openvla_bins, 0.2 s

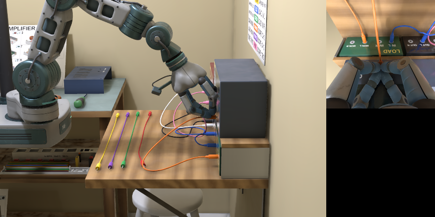R 134 8 1558, 55 81 21, 63 -57 53, 3, tips 0 -13 154, 14 0 155, 0 9 153, -8 0 152. Base. Camera 604, -2 -96 -29

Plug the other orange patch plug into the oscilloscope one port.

131 127 127 127 136 102 0 128 128 128 128 128 128 128 128 128 128 128 128 128 128 128
